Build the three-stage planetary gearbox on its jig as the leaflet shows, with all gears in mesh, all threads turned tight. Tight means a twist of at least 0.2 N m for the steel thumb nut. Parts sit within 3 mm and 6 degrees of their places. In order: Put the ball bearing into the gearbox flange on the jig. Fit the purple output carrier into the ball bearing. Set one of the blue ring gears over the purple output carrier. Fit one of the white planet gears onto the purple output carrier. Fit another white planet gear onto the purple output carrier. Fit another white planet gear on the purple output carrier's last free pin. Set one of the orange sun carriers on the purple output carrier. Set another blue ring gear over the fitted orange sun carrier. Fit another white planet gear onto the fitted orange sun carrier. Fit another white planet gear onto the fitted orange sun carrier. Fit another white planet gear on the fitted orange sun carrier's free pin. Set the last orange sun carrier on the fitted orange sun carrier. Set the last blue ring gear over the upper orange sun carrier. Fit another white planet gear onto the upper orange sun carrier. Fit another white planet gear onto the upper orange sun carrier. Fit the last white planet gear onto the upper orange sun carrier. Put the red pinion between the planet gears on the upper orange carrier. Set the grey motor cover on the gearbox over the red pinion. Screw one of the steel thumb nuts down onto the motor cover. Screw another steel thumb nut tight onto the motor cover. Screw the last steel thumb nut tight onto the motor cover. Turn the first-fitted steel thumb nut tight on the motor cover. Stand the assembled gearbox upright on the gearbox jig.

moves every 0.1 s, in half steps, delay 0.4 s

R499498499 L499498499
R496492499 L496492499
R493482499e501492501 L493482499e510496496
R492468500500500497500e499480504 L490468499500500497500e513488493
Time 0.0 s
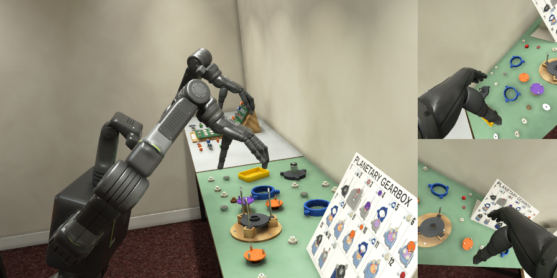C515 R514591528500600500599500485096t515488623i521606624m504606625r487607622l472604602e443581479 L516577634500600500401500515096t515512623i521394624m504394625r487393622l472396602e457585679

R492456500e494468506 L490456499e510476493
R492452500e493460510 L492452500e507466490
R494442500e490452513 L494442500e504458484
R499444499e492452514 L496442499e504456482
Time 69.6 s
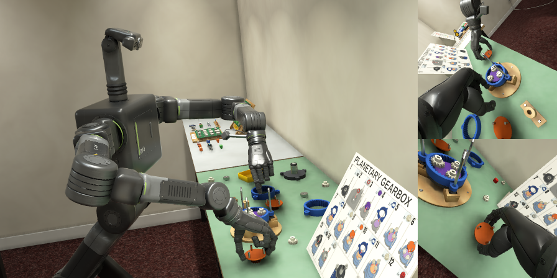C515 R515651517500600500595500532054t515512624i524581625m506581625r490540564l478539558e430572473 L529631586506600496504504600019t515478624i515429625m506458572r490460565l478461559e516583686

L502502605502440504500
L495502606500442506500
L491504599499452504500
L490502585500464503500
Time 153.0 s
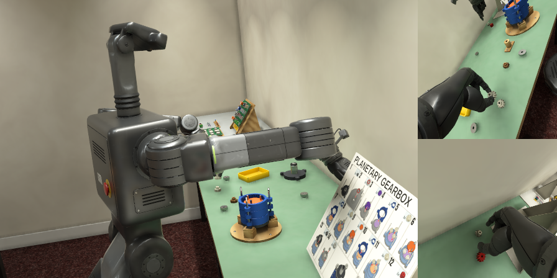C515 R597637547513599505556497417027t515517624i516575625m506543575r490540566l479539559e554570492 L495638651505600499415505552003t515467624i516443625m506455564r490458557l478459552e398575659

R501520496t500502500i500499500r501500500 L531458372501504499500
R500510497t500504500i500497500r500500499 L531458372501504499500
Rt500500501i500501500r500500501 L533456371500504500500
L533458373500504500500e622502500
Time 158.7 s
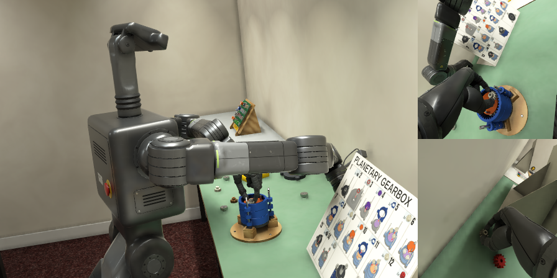C515 R599653543522598500522495403006t516532625i515564625m506543574r490540566l479539559e551582501 L519627557507600501420505560011t514472624i515437625m506455565r490458558l478459552e471587646

Rt501508498i501493498m500500497r500500497l500500498 L468500617499508501500m500500502r500500502l501500502
R497498500 L467512621497510500500m500500502r500500502e358488544
R499496499t500508498i501493498m500500497r500500497l501500497 L467522618499510501500l500500501e366486530
R500490497m500500497r500500497 L467524615499510501500
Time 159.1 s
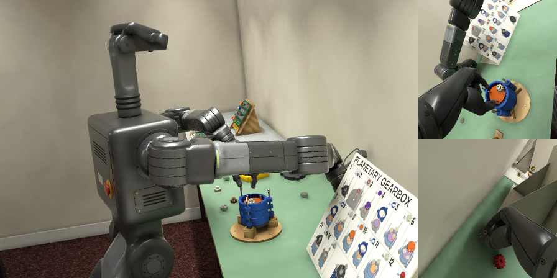C515 R599653543522598500522495403004t515533625i515561626m506543575r490540566l479539559e551582501 L516619567507600501421505561020t515477624i515429626m506455571r490460563l478461558e463581652

R500484497t500506498i501494498m500500497r500500497l501500498 L468526614499510501500m500501501
R500482497t501504499i501496499m500500497r500500497l500500498 L468526614500512500500
R500486497m500500497r500501498l500501498 L468526617501512501500m500501501
Rl500501499 L468526614500512503500m500500501
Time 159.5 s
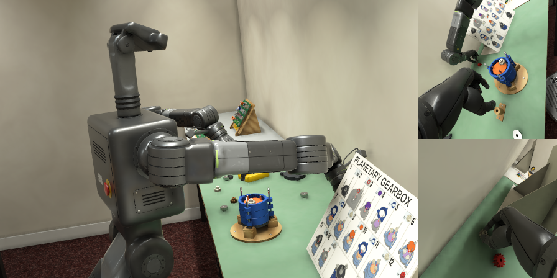C515 R599652543521598500522495403001t515536624i516560625m506544571r490540563l479539557e551582501 L509622592506600499425505566020t515477624i515429626m506455572r490459566l479461559e436579662

L468526614500512503500
L468528614500512500500
L468530614500510500500
R499498499 L468534611500510500500
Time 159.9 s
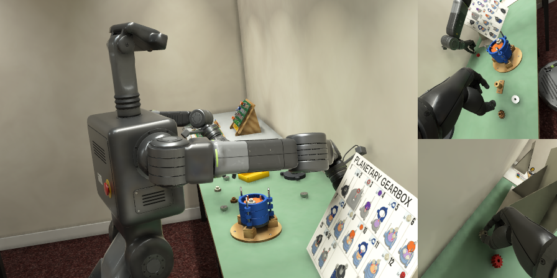C515 R599650543522598500523495403001t515536624i516560625m506544568r490540560l479540554e552581501 L504627613505600497430506571020t515477624i515429626m506456573r490459566l479461559e415578662

L471538602501510501500
L475544590501508501500
L482546565
L488544538e514508503
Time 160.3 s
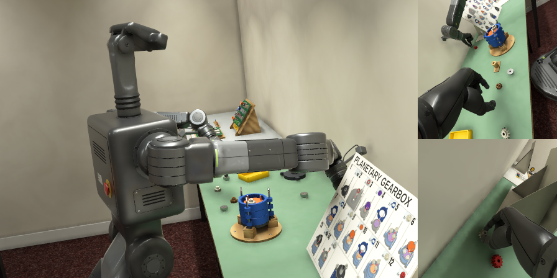C515 R599650543522598500522495403001t515536624i516560626m506544567r490541560l479541554e552581501 L497634639504600496436506576020t515477624i515429626m506456574r490459566l479461559e406577661

L495530514501502501500e511502503
Rm500500501r499501501l500500501 L500516503
hold
hold
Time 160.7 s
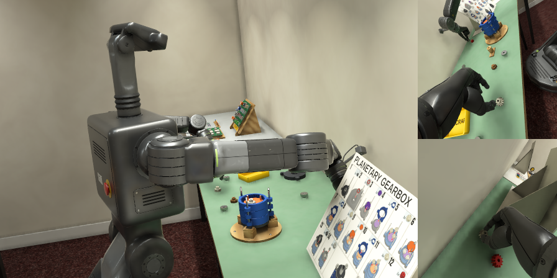C515 R599650543522598500522495403001t515536624i516560626m506544567r490541560l479541554e552581501 L493643656503600495439506579020t515477624i515429626m506456574r490459566l479461559e407579661

hold
hold
hold
hold
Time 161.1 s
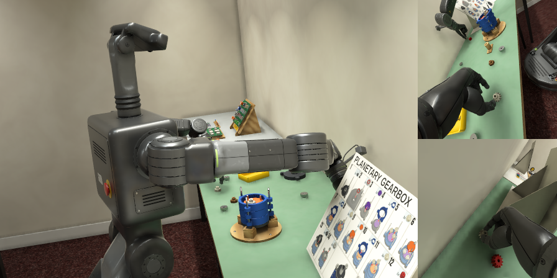C515 R599650543522598500522495403001t515536624i516560626m506544568r490541561l478541555e552581501 L493647657503600496440505580020t515477624i515429626m506456574r490459566l479461559e408580661

L498496496
R500498497
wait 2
R498480496500494500500
R494458497500488500500
R475440503501480501500
R448434511501470501500
R421436519501460501500e506432467
R404444525500452500500e501418479
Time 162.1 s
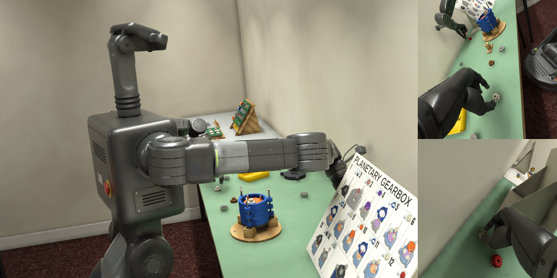C515 R599649543521598500524495403001t515536624i516560626m506544568r490541561l478541555e552580500 L492647657503600496440505580020t515477624i515429626m506456574r490459566l479461559e408579661

R396450525500446500500t501505499r500500499e497422486 L500498497
R396458525499444501500i500495498m500500499l500500499e495440487
R399460525500440503500t501507498i500493498r500500498
R400464523500440503500t501508498i501492498m500501498r500501498l500500498
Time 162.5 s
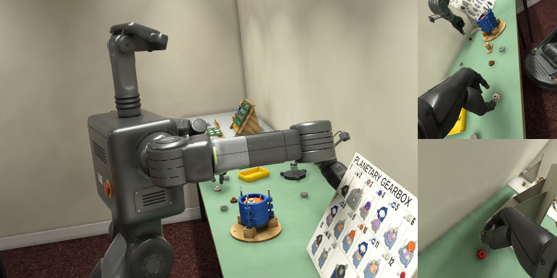C515 R590637546521598505542495410001t515536624i516560626m506544568r490541561l478541555e554570493 L492646657503600496440505580020t515477624i515429626m506456574r490459566l479461559e408579661

R399462525500440503500m500501498r500501498
R399462525499440501500
R399460528499440501500t501506498i501494498m500500499
R399462528500440503500t501505498
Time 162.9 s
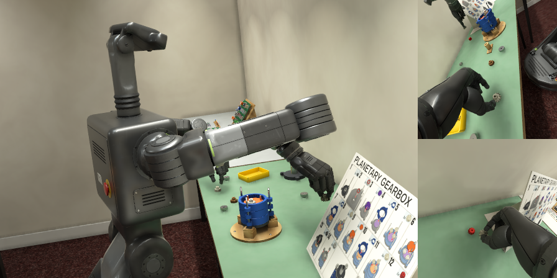C515 R572628551518598511570495429001t515536625i516560625m506544567r490541560l478541555e553557490 L492647657503600496440505580020t515477624i515429626m506456574r490459566l479461559e408579661

R395466529500442503500t501506498m500499500
R392472529500446500500t501507498i501493498
R392486529500452500500i501494498
R400504526499458501500t501506498i501495498
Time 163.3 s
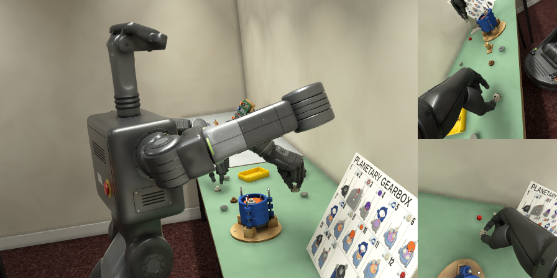C515 R549620558510598517595495469001t516536625i516560626m506545565r490542558l478541553e552550490 L493647657503600496440505580020t515477624i515429626m506456574r490459566l479461559e408579661

R428526517500468503500t500505499i500496499m500500501r500500501l501500501
R461540509501480501500m500500502e501534531
R484536502501490501500t500504499r500499502e505534515
R496520499l500500501e504522507
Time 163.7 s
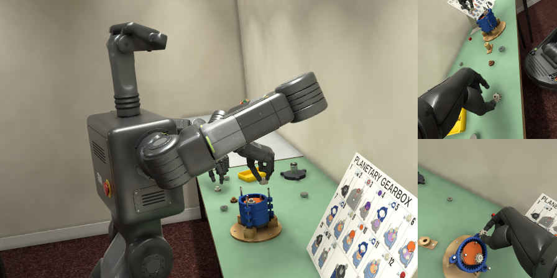C515 R527615564503598520600495507001t516536624i516559625m506544566r490542558l478541553e549546497 L492646657503600496440505580020t515477624i515429626m506456574r490459566l479461559e408579661

R500506497
hold
hold
hold
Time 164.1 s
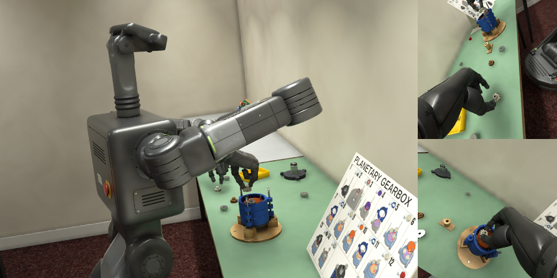C515 R516622567499598520597496523001t515536624i515560626m506544567r490542559l479541554e549551504 L492647657503600496440505580020t515477624i515429626m506456574r490459566l479461559e408580661

hold
hold
hold
hold
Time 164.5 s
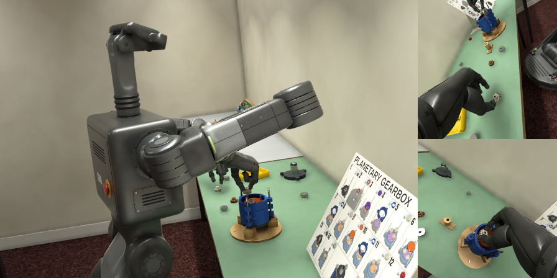C515 R516623567499598520597497523001t515536624i516560626m506544567r490541560l478541554e549552504 L492647657503600496440505580020t515477624i515429626m506456574r490459566l479461559e408579661

R500500497500498500500
R500504497501496499500
R500508497
R500510497
R499510499501500501500
R499510499
R500512497
R500512497
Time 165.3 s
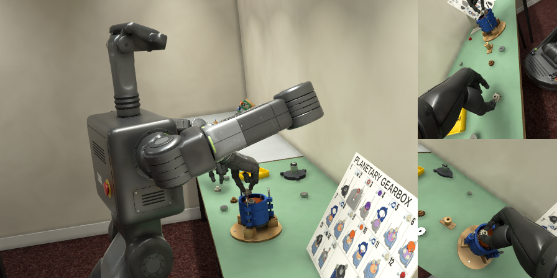C515 R516623567499598520597496525001t515536624i516560626m506544567r490541560l478541554e550552503 L492646657503600496440505580020t515477624i515429626m506456574r490459566l479461559e408579661

R500512497
R499510499
hold
hold
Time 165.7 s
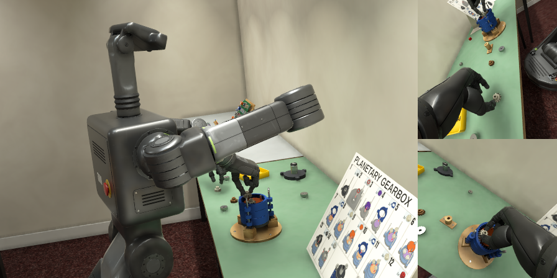C515 R516626567498598521597496525001t515536624i516560626m506544567r490541560l478541554e550554504 L492646657503600496440505580020t515477624i515429626m506456574r490459566l479461559e408579661

hold
Rt500502499i500497499 L499512499t500495500i500505500
R501498499t500499500i500499500 L496526499
Ri500501500 L494528497i500505500
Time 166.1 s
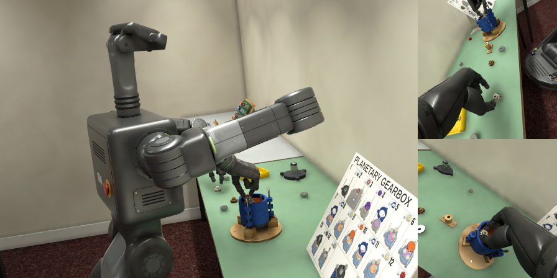C515 R516628567498598521597496525001t515536624i515560626m506544567r490541560l478541554e550556504 L492646657503600496440505580020t515477624i515429626m506456574r490459566l479461559e408579661

Rt500498500i500502500 L497522497t500496500i500506500
R500498497t500498500i500503500 L500512497t500496500i500506500
R500496497t500497500i499503500 L500506497t500496500i500506500
R500486497t500491500i499508500m500500502r500500502l500500502 Lt500496500i501506500
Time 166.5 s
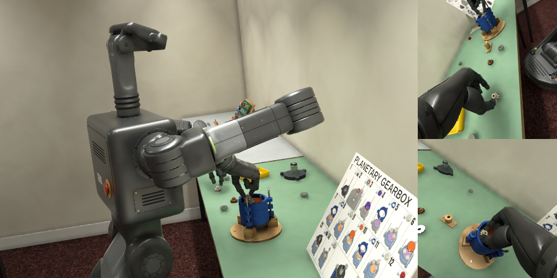C515 R516628567498598521597496525002t515536624i515560626m506544567r490541560l478541554e550556504 L492649657503600496440505580015t515474624i515432626m506456574r490459566l479461559e409580661

R504474496t500490500i499508500m500499504r500499503 Lt500496500i501506500
R522460491497504500500r500498503 Lt500496500i501506500
R545452485494508500500i500503500m500499503r500499503l500500502 Lt500495500i500502499
R576450479492514500500t500498500m500500502 Lt500499500i500504499
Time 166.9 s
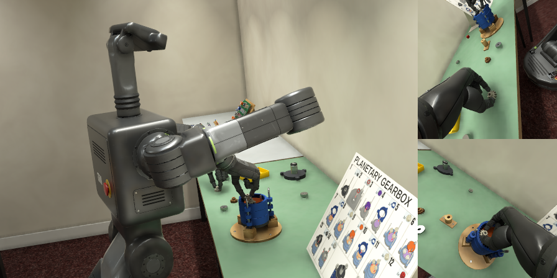C515 R516628567498598520597496525006t515533624i515563626m506544567r490541560l478541554e550555504 L492653657503600496440505580007t515470624i515439626m506456574r490459566l479461559e409581661

R603454471489518500500m500500502r500500502 Lt500494498i501508497m500500499r500500499
R617460468486520500500r500500502l501500501 L501496499t501493497i502511497m500500497r500500497l501500497
R620468465486522500500m500501502 L501490499t501492497
R621472466486522500500 L501484499t501491498m500500497r500500497
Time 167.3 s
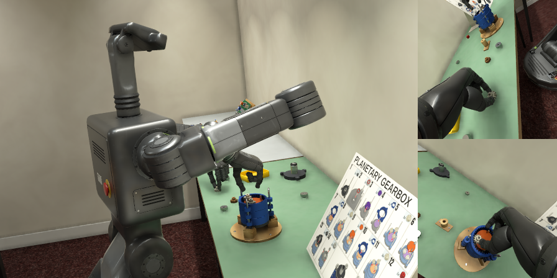C515 R521621566499598519597497522018t515524624i515571626m507543571r490540564l478540557e550551499 L492653657503600496440505580003t515467625i516442626m506456574r490459566l479461559e409581661

R618474466486522500500l500499501 L499480499m500500497r500500497l500500498
R607476470489518500500 Lt501492498m500500497l500500498
R589480474492514500500 L499492499m500500497r499500497l500499498
R565486479494508500500
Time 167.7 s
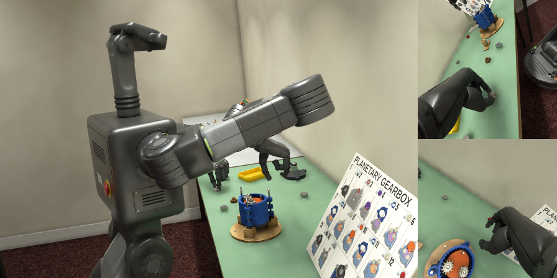C515 R543613560500600510600499509020t515523624i515572626m507543573r490540566l478540558e551546483 L492652657503600496440505580002t515467624i516444626m506456572r490459563l479461557e409581661

R542490485497504500500 Lm500500497r500499498l500499498
R521494492499502499500
hold
Lm500499499r499499499l500499499
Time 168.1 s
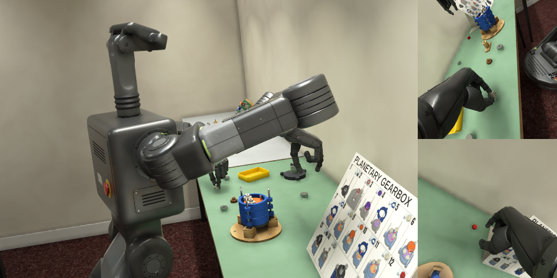C515 R564609553500600502600500497020t515523624i515572626m507544574r490540566l478539559e551545476 L492650657503600496440505580002t515467625i516444626m506456568r490460560l479461555e408580661

hold
hold
R511498503500502500500 L507492481
R526498511500506500500 L513484463
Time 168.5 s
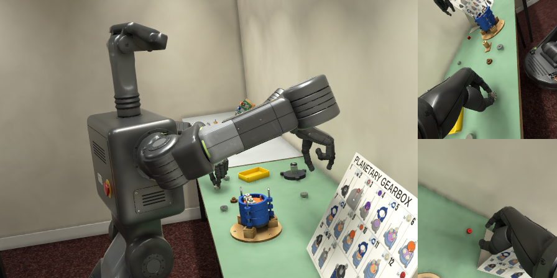C515 R570608552500600500600500494020t515523624i515572626m507544574r490540566l478539559e551545475 L492650657503600496440505580002t515467625i516444626m507456566r490459558l479460553e408580661

R543498519500510500500 L521474440501502499500
R554498524500514500500 L528466422
R560498527501516499500 L535460403501504499500
R556498526501516499500 L539458393499506499500
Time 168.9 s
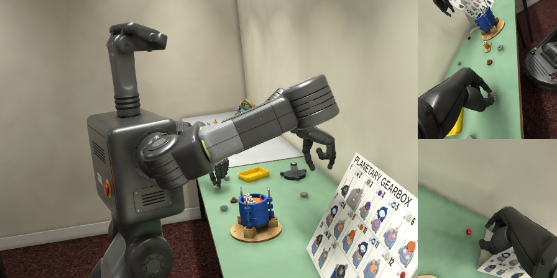C515 R572608553500600500600500493020t515523624i515572626m507544574r490540566l478539559e551545475 L493649655503600496440505580003t515467624i516444626m507455565r489458558l478459552e408580661

R543500519501512499500 L540456389499506499500
R529498511 L540454389501506499500e550498506
R513498504501502499500 L540454389501506499500e558496506
L542454387501506499500
